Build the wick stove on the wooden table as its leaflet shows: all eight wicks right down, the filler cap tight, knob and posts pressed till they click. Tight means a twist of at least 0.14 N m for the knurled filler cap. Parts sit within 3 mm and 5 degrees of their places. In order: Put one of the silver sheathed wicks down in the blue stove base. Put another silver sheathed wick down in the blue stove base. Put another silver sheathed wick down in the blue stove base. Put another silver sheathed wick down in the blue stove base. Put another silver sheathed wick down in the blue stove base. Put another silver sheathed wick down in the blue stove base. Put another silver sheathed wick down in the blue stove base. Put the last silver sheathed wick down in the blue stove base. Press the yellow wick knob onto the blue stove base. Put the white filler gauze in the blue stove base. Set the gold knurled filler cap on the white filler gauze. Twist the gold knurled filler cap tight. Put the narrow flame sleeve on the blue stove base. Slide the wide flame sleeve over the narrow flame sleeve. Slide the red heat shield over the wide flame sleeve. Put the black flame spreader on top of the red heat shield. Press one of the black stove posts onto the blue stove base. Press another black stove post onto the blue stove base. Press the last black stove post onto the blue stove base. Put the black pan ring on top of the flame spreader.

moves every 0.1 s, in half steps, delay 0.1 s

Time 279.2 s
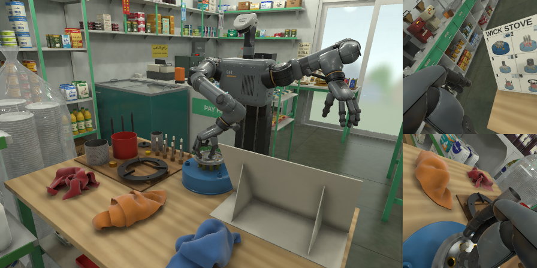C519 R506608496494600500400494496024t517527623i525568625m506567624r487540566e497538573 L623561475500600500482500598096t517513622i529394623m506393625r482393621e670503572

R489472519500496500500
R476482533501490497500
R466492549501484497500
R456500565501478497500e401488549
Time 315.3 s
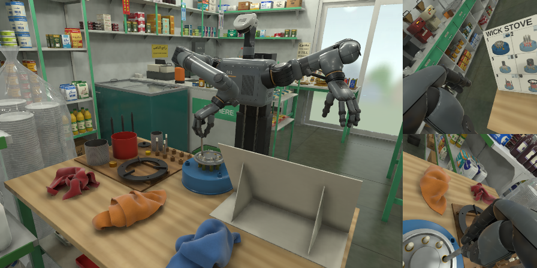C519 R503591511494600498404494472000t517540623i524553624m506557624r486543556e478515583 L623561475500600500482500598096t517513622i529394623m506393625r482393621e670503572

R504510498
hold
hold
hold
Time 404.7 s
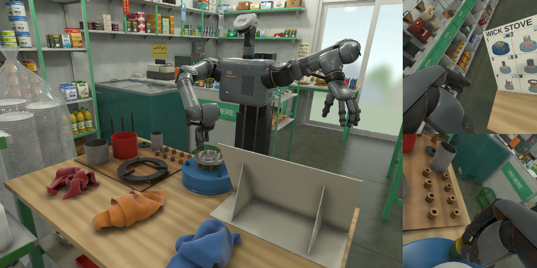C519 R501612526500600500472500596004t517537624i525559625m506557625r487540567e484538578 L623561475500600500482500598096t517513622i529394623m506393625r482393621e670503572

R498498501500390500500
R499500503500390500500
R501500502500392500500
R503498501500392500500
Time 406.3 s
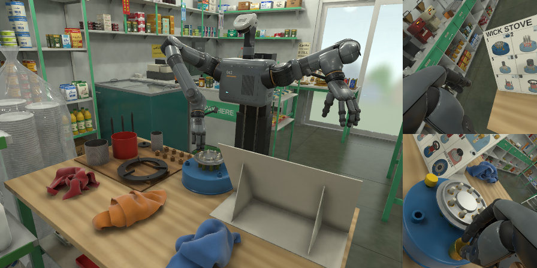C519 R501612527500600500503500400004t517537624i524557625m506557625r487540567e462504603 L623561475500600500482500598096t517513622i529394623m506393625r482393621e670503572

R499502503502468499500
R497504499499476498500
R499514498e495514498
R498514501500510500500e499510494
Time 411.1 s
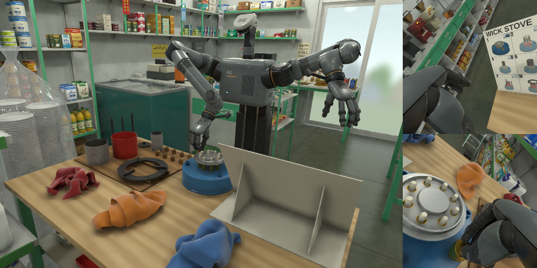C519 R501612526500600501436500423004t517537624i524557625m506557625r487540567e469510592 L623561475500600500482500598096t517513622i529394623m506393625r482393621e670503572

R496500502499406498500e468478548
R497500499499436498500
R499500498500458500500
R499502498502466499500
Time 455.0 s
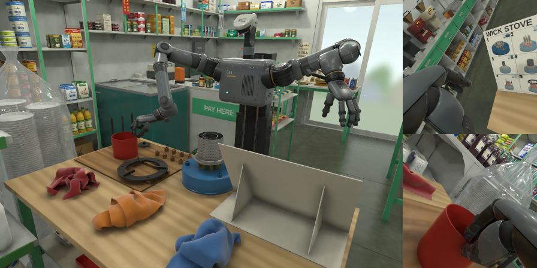C519 R419614569461592492410460483002t516540624i524557625m506559625r487540566e447511631 L623561475500600500482500598096t517513622i529394623m506393625r482393621e670503572

R498496501t504525487i499486494m500486493r500500497
R498482501t506534480i498481492m500481490
R504462498r500500497
R514442493500498500500t506531482i498481491r500500497
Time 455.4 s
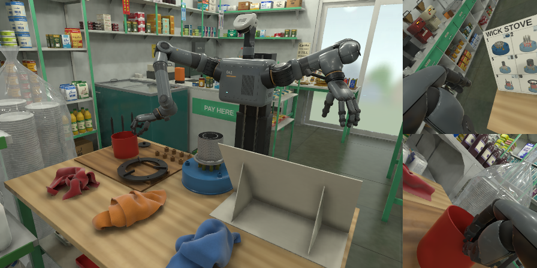C519 R418612569461592493410460483000t516543622i524556624m506556624r487540564e447511632 L623561475500600500482500598096t517513622i529394623m506393625r482393621e670503572

R527428487501496502500m500484491r500500497
R547422478501494502500t505530483i498479490r500500497
R562426468501492502500r500500497
R572432461500492500500
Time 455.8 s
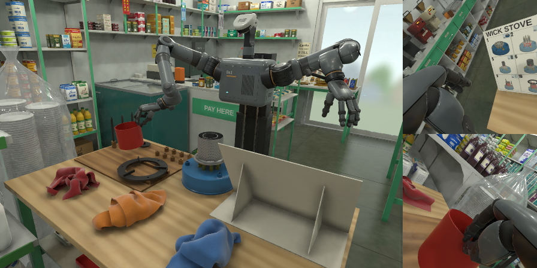C519 R426596565461592491411460480000t517544622i524556625m506556624r487540560e449503637 L623561475500600500482500598096t517513622i529394623m506393625r482393621e670503572

R578440459500492500500r500501498
R583444456501492502500e522468458
R583448456501492502500e526470452
R585452455500492500500r500501499e526474452
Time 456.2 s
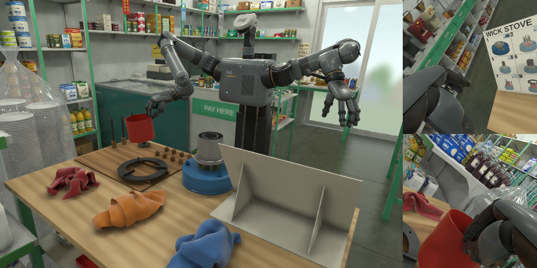C519 R444583556461592489412460474000t516544622i524556625m506556624r487541558e453497632 L623561475500600500482500598096t517513622i529394623m506393625r482393621e670503572

R585456455500494500500
R587456454500492500500
R588458456500492500500
R590460455500492500500
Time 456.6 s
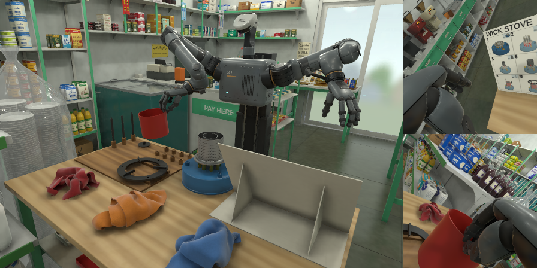C519 R463574546462592487414460469000t516544622i524556625m506556624r487542557e459492621 L623561475500600500482500598096t517513622i529394623m506393625r482393621e670503572

R589462454500492500500
R589462454500492500500
R589462454500492500500
R589464454498492501500
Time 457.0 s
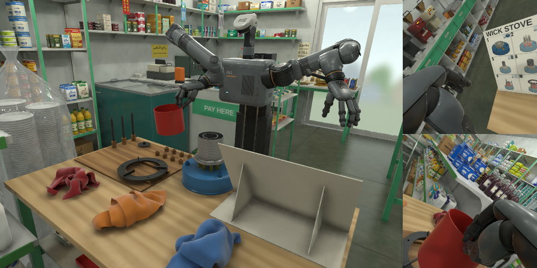C519 R483565535463592485416460464000t516544622i524556625m506556624r487542557e468488609 L623561475500600500482500598096t517513622i529394623m506393625r482393621e670503572

R590466455498492501500
R591468455500492500500
R590472453500492500500
R590476453500492500500
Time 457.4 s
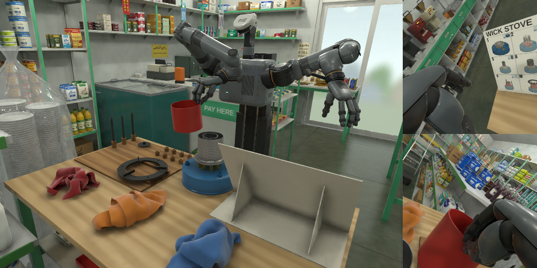C519 R503558525464592483418460459000t516544622i524556625m506556624r487542557e479487598 L623561475500600500482500598096t517513622i529394623m506393625r482393621e670503572

R589480454498492501500
R577490461498492501500
R562502468500492500500
R542512480
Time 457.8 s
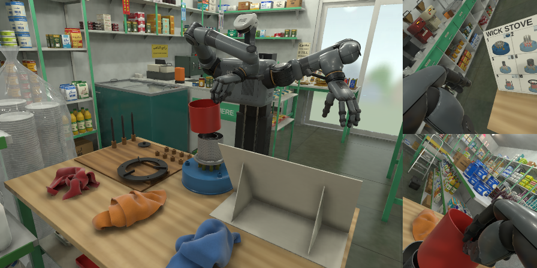C519 R521555515465592481420460455000t516544622i524556625m506556624r487542557e493488589 L623561475500600500482500598096t517513622i529394623m506393625r482393621e670503572

R522520490497498499500
R507514497t506529484i498479489r500501499
R500504500498498501500
hold
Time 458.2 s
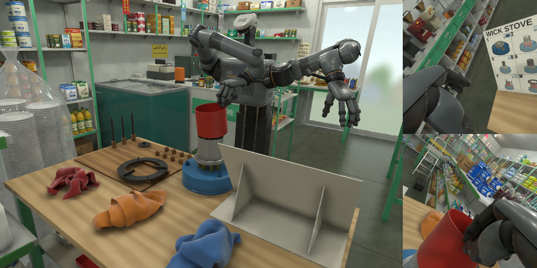C519 R526558513466592480421460454000t517544622i524556624m506556624r486543556e498491585 L623561475500600500482500598096t517513622i529394623m506393625r482393621e670503572

hold
R505518497494500512500
R512544492489500523500
R510564493492500517500
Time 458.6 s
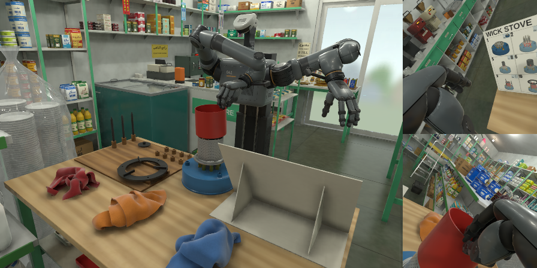C519 R526561512460589477424454454000t517544622i524556624m506556624r486543556e500491584 L623561475500600500482500598096t517513622i529394623m506393625r482393621e670503572

R505574497
R500578500499500503500
R496574502
R499556503
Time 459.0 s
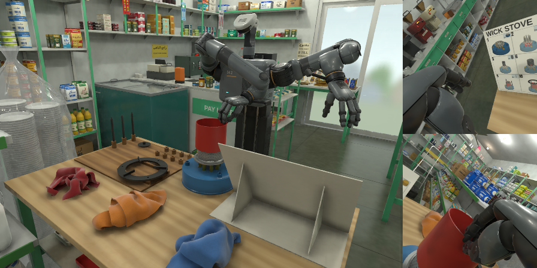C519 R527578511455586476426449455000t517544622i524556624m506556624r486543556e507500578 L623561475500600500482500598096t517513622i529394623m506393625r482393621e670503572

R501538502
R503522501
R501512502
R499508503
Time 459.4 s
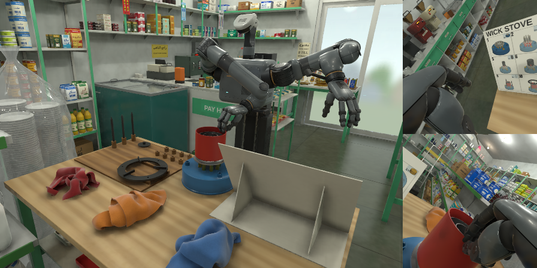C519 R527585511455586476426449455000t517544622i524556624m506556624r486543556e509505575 L623561475500600500482500598096t517513622i529394623m506393625r482393621e670503572

R499506503
hold
R502500499
hold
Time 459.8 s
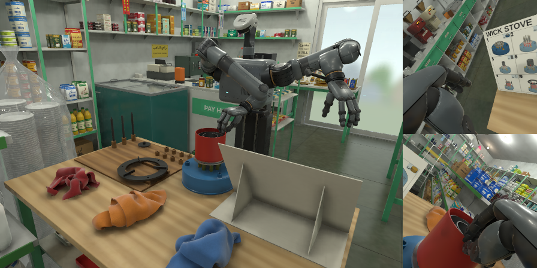C519 R526587511455586476426449455000t517544622i524556624m506556624r486543556e509506575 L623561475500600500482500598096t517513622i529394623m506393625r482393621e670503572

hold
R498500501500500500500t504522489i499483492m500488493
Rt501508497i500494498m500496498
Rt500499500i500501500m500501500
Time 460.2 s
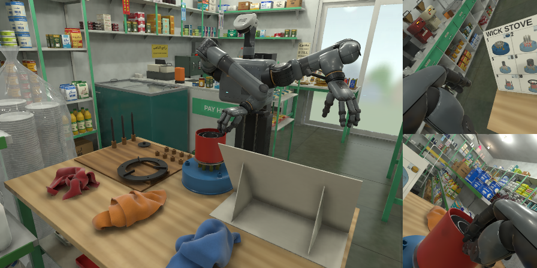C519 R526587511456586476426449455000t517543622i524556624m506556624r486543556e509506575 L623561475500600500482500598096t517513622i529394623m506393625r482393621e670503572

R501498502t500499500i500501500m500501500
Rt500499500i500502500m500502500
Rt500499500i500502500m500502500
Rt500494500i501505500m500506500r500499502
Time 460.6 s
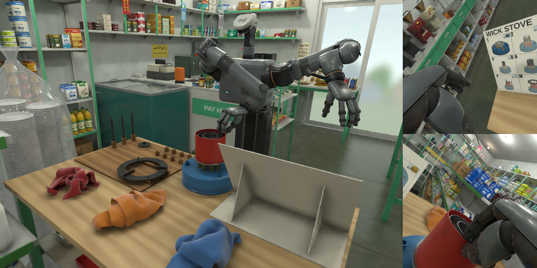C519 R527587511455586476426449455002t516540622i525559625m506558624r486543556e509506575 L623561475500600500482500598096t517513622i529394623m506393625r482393621e670503572

Rt500490501i501506500r500499505
Ri500504500m500503500r500499505
Ri500501500r500499505
Rr500499505
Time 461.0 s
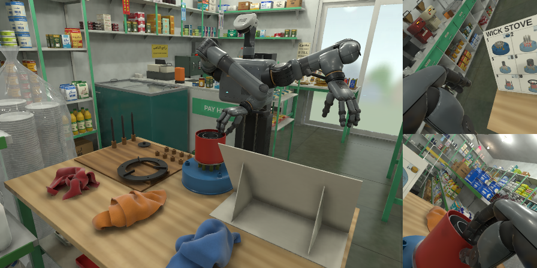C519 R527587511455586476426449455016t516531623i525564625m506563624r487542561e509506575 L623561475500600500482500598096t517513622i529394623m506393625r482393621e670503572

Rr500499505
Rm500501500
hold
hold
R500482500t500494500i501506500m500505500
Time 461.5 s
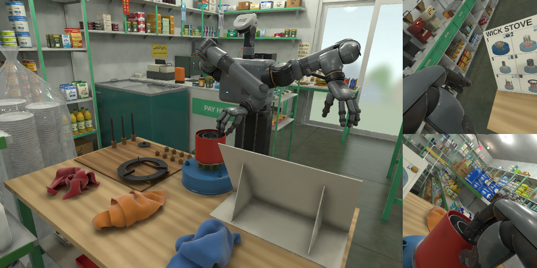C519 R527587511455586476426449455017t516530623i525564625m506564624r487540566e509506575 L623561475500600500482500598096t517513622i529394623m506393625r482393621e670503572

R498466501
R494460505
R485462511
R471474523503500496500
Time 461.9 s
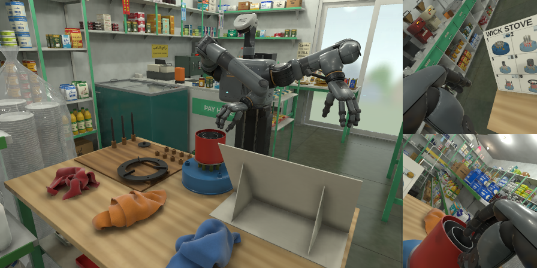C519 R526581512455586476426449455027t516525623i526569625m506569624r487540566e507502577 L623561475500600500482500598096t517513622i529394623m506393625r482393621e670503572

R455490535504500494500
R436504548503500492500
R427516557505500491500
R423524561506500490500
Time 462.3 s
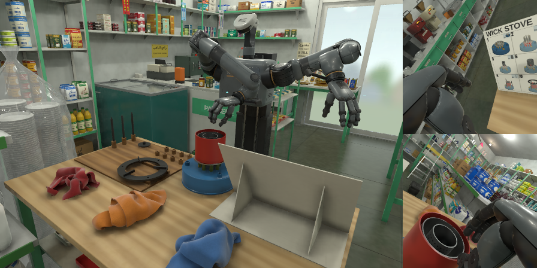C519 R517578519459588477425453454028t516525623i526570625m506569624r487540566e497496582 L623561475500600500482500598096t517513622i529394623m506393625r482393621e670503572

R423526561506500490500
R421530562507500492500
R423532561506500493500
R424534560505500491500
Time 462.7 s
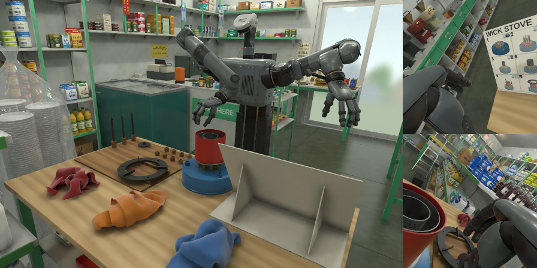C519 R500585533466592481422461452028t516525623i526570625m506569624r487540566e481493592 L623561475500600500482500598096t517513622i529394623m506393625r482393621e670503572

R422536559506500490500
R422536559506500490500
R424536560506500490500
R426538559505500491500
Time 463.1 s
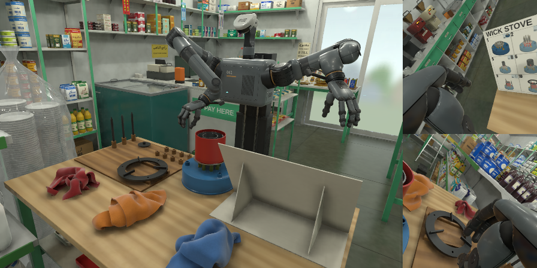C519 R483593546473595484419469450028t516525623i526570625m506569624r487540566e467493605 L623561475500600500482500598096t517513622i529394623m506393625r482393621e670503572

R426538559506500493500
R424536558507500492500
R424538558506500490500
R424538558505500491500e459528601
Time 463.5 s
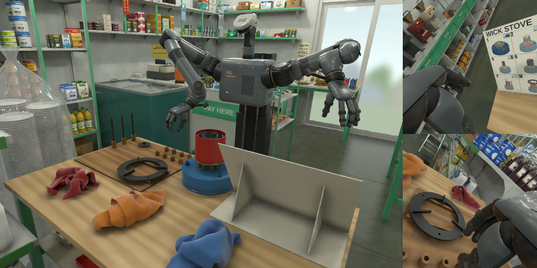C519 R467601560479597489418477448028t516525623i526570625m506569624r487540566e457495621 L623561475500600500482500598096t517513622i529394623m506393625r482393621e670503572

R426538559505500491500e459548619
R424538560505500491500e469556630
R422538559505498491500e486554624
R424538558505498491500e499548611
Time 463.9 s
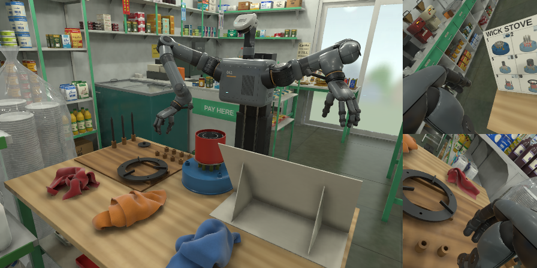C519 R450610573487599492417485447028t516525623i526570625m506569624r487540566e448504646 L623561475500600500482500598096t517513622i529394623m506393625r482393621e670503572

R426538559505500491500e509542593
R426538559506500490500e514532575
R427536557505500491500
R435532549503500492500
